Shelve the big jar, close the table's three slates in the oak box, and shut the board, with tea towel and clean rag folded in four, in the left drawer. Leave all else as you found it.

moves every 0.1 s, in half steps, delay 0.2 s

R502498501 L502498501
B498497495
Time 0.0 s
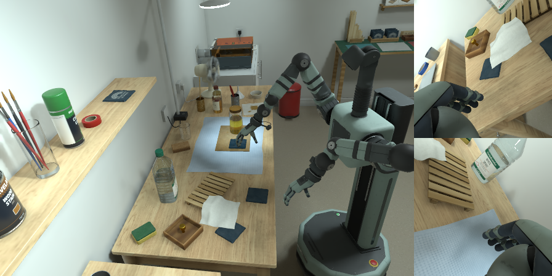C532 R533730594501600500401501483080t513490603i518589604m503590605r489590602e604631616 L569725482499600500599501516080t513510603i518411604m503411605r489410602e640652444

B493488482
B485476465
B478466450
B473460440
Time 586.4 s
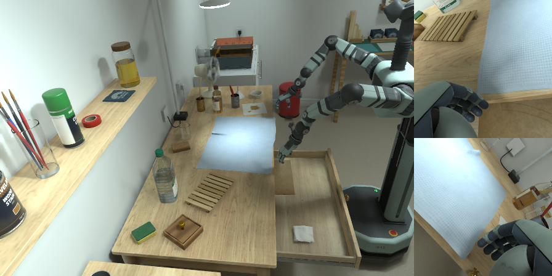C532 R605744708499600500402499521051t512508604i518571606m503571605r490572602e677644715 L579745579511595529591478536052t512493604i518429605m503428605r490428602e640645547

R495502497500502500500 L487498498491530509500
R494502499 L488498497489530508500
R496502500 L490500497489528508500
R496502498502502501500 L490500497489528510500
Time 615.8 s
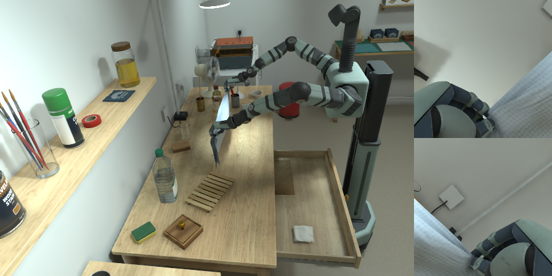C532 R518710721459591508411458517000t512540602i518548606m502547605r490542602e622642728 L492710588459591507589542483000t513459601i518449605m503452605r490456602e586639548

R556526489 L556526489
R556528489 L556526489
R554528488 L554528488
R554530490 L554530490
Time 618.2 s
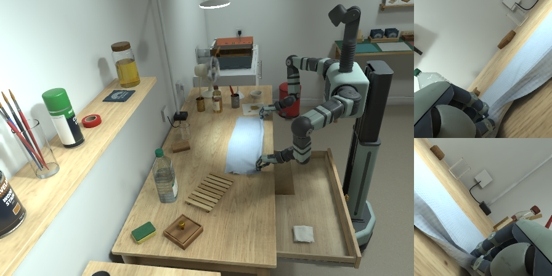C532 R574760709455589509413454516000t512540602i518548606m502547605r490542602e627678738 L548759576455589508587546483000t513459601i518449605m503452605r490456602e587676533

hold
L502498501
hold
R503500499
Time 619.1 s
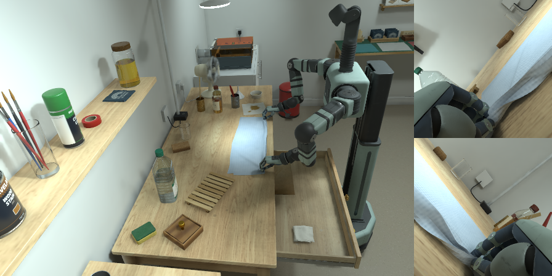C532 R577760708455589509413454516000t512540602i518548606m502547605r490542602e629681739 L551760575455589508587546483000t513459601i518449605m503452605r490456602e589679530

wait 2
Rt505525484i499480490m502491495r500502500 Lt504478486i498520491m501508496r500498500
R503498499t502506496i499495497m501503499r499511501e510502507 L503496499t501496497i499506497m500497499r499491501e507498490
R503494499t501480503i500513500m501516501r499521501e517502510 L503494499t500521503i499489500m500486500r500482501e513500482
R502492501t501471503i501519500r500523500e515498510 L504492500t499529503i499483500m500484500r500479500e513500482
R502490501501500498500t501468503i501520500m501517501r501515499e510492507 L504490500501500498500t500533503i499481500m500483501
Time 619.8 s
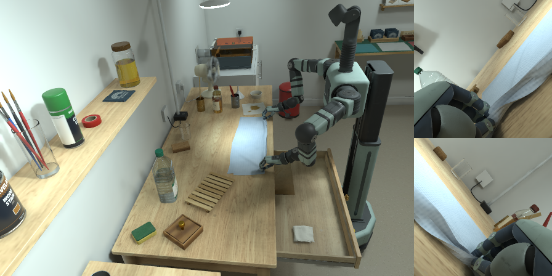C532 R577760708455589509413454516000t512538601i517550605m502551605r489551603e631682740 L551759575455589508587546483000t513461601i518449605m503448604r489448603e590679528

R503490499t500482501i500511500m501510500r501509499 L504490500500500496500t499518501i499489500r500491499
R505490498500500496500t500492500i500503500 L504490500498500495500t500506500i499497500m500496500
R507490499498500495500t500496500m500501500 L504490500498500495500m500499500
R507488499498500495500t500499500 L507488499498500495500
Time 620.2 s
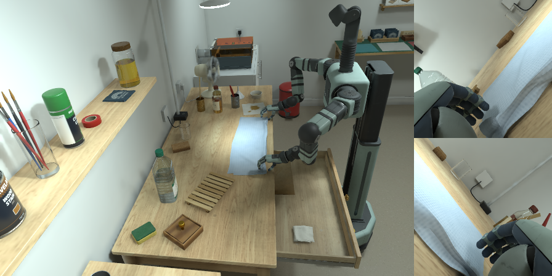C532 R577758708457590509412456516045t513511605i518569605m503568606r490567602e633679742 L552758575457590508588544483046t513490604i517431605m503432605r489432602e592676526

R510486498498500490500t500501500 L510486498499500493500
R511482496498500486500 L512484499500500487500
R511476496497500483500 L511478501497500483500
R506468496496498480500e514412502 L508466502496502480500e509406504
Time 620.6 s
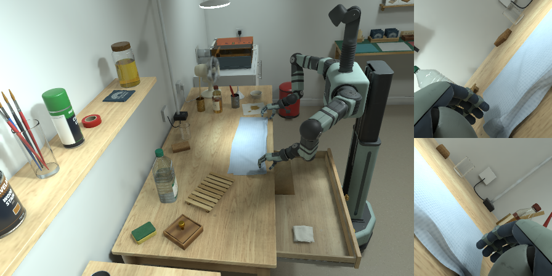C532 R579755708463593507409463517045t513510605i518568606m503567606r490568602e635672744 L553755575463593507591538483044t513489604i517432605m503432605r489432602e593669524

R503460499495498478500e502392487 L504458502496502476500e505384527
R504466506497502483500e495412482 L503468495495498482500e501408531
R505484507500504491500e495460487 L502484492
hold
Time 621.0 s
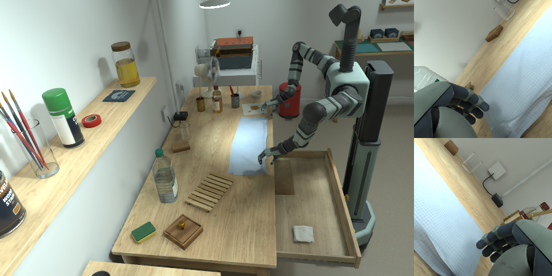C532 R579748707476597504405475517044t513511605i518568606m503567606r490568602e637653742 L554748575476597505595524481044t513489604i517432605m503432605r489432602e594649527

hold
hold
hold
hold
R502498501
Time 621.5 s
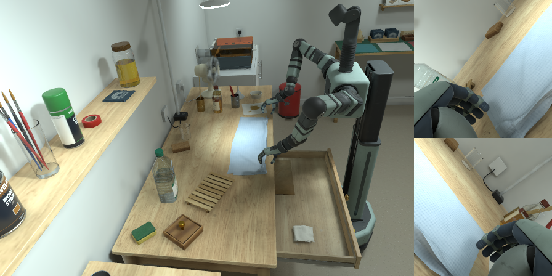C532 R580748708477597505404477518044t513511605i518568606m503567606r490568602e637652742 L554747575477597504595524482044t513489604i517432605m503432605r489432602e595648528

hold
hold
R503498499500498500500 L502500501
R494498495500492500500 L503498508499506497500
R482496487501486498500i500501500m500501500r500501500 L505496518499514497500t500501500i500499500m500499500
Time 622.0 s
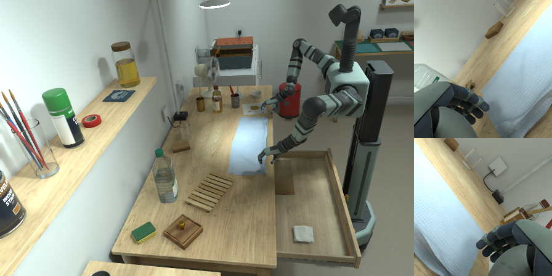C532 R580748708477597505404477517044t513511605i518568606m503567606r490568602e637651742 L554747575477597504595524482044t513489604i517432605m503432605r489432602e594648528

R470492479503478495500 L504492529497522496500
R459490474501472494500t500499500m500502500 L505492536496528494500r500499500
R457490470501470494500 L505492540498532495500
R457490470501470494500i500501500r500501500 L506492543498532495500t500501500i500499500m500499500
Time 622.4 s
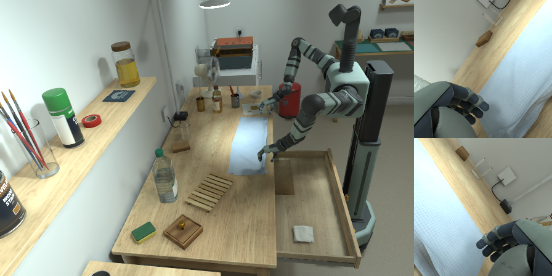C532 R573747703480598502402480502045t513511605i518569606m503568606r490569602e633648738 L555746581481598505592520467045t513490604i517432605m503431605r489432602e593644531

R457490470503468495500t500499500 L506490543495532496500r500499500
R455488469501468494500t500499500i500501500m500501500r500501500 L506490543495532496500m500499500r500499500
R457490470501470494500r500501500 L506492543498532495500t500501500i500499500m500499500
R457490470501470494500t500498500i500501500r500501500 L505492540498532495500m500499500r500499500
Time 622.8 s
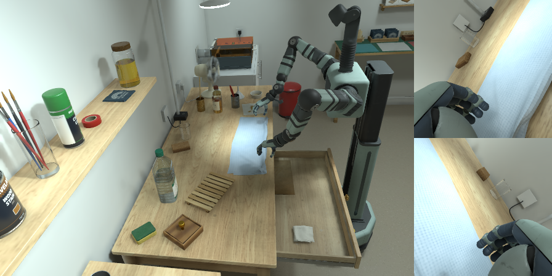C532 R563745697485599498404485478047t513510605i518569606m503569606r490570602e626644732 L556745590486599507582515445047t513490604i517431605m503431605r489430602e591641537

R456490472503468495500r500501500 L505490540496530494500t500501500i500499500r500499500
R457490470503468495500i500501500m500501500r500501500 L504490542496530494500t500501500i500499500m500499500r500499500
R457490470501468494500i500501500r500501500 L506492543498532495500t500501500r500499500
R457490468501470494500 L506494543498532495500
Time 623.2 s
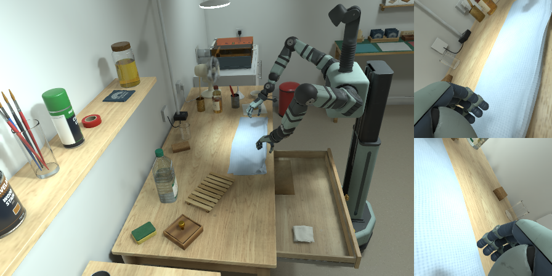C532 R553743690490599497411490456049t513508605i518570606m503570606r490571602e619643725 L557743600492599507567510427049t513491604i517430605m503430605r489429602e589637544

R464500459502470496500 L509500546497532496500
R473510449503468499500 L511510547496532498500
R479516446503468499500 L510514549497532501500
R479514443503468499500 L510514549497530501500
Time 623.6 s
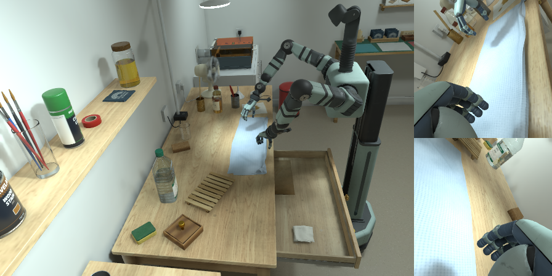C532 R545744682494600496424493436050t513508605i518571606m503571606r490571602e611645718 L559744610497600506548507412049t513492604i517430605m503429605r489429602e586637552

R479516443503468499500 L510516549498530499500
R480516444503468499500 L510516549498532499500
R479516446503468499500 L510516549498532499500
R478514445501470498500 L512514550496532498500
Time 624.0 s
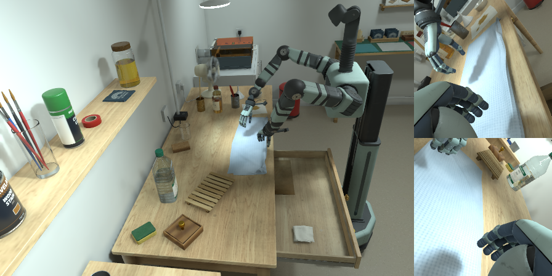C532 R540748670496600497442495419050t513508605i518571606m503571606r490571602e604651708 L560747621498600504525505403049t513492604i517430605m503429605r489429602e582641562

R479514443503470499500 L512516550496532500500
R480516444503468499500 L510516549497532501500
R479516443503468499500 L510516549498532499500
R479516446503470499500 L511514547498530499500
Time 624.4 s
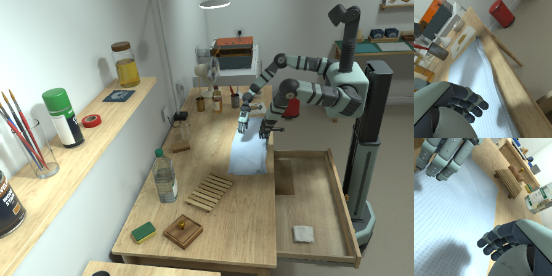C532 R535751657498600498462497407050t513508605i518571606m503571606r490571602e598661697 L562751632499600502501502400049t513492604i517430605m503429605r489429602e579645573

R486512456503476499500 L508510539497524501500
R491508469501482498500 L507510528498518499500
R496510485500490500500 L506512514500510500500
R503518495 L505518504
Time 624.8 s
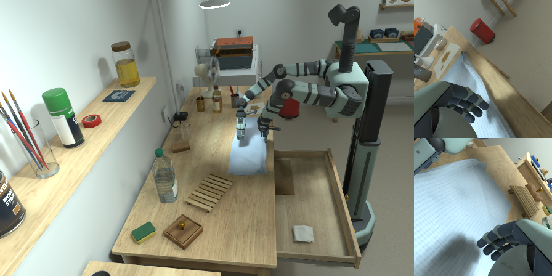C532 R531755648500600499481499402050t513508605i518571606m503571606r490571602e595673687 L564754640500600500482500402049t513492604i517430605m503429605r489429602e579649582

R504522500 L500520500
R504522502 L501518498
R502512501 L503510499
hold
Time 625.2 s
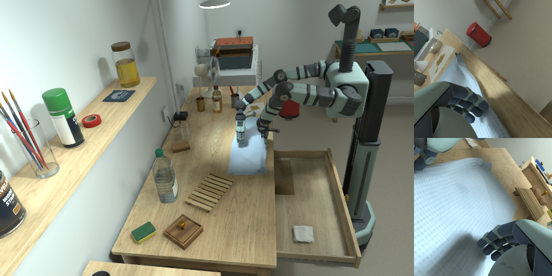C532 R531759647500600499482499402050t513508605i518571606m503571606r490571602e595679685 L564758641500600501481501402049t513492604i517430605m503429605r489429602e578653583

R504498500 L503500499i500499500
hold
Li501499500
hold
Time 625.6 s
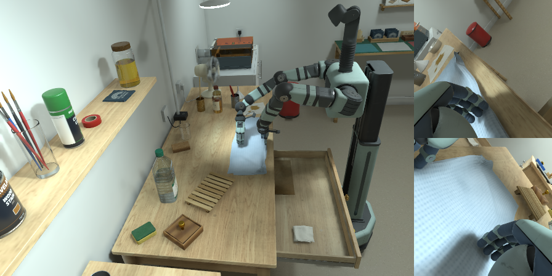C532 R530760647500600499482499402050t513508605i518571606m503571606r490571602e595679685 L564759641500600501481501402050t513492604i517429605m503429605r489429602e578653583

R504496500
L501500498
hold
hold
hold
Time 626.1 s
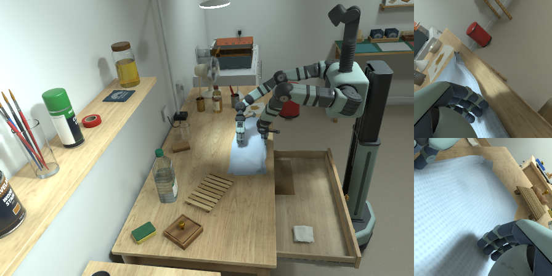C532 R530760647500600499482499402050t513508605i518571606m503571606r490571602e595679685 L564759640500600501481501402050t513492604i518429605m503429605r489429602e578653583

R499498502 L497494501
R495498502 L492490503
R488500501 L483492503
R488502503 L480500504
R495504502 L486510502
